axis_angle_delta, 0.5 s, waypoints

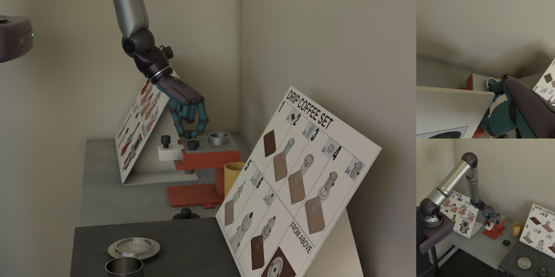R 531 -62 110, 1 1 -100, 91 -42 0, 19, tips 17 30 124, 24 63 125, 6 65 125, -10 43 56, -22 42 51. Base. Camera 475 -1520 509, 7 96 -28, 100 -7 -1

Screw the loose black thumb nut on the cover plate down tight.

position: 0.0 0.0 0.1; rotation: -0.06 0.12 0.99 2.1; gripper: 0.7; thumb: 0.0 0.1 0.0; index: 0.0 0.1 0.0; middle: 0.0 0.1 0.0; ring: 0.0 0.0 0.0; little: 0.0 0.0 0.0
base: 0.0 0.0 0.0
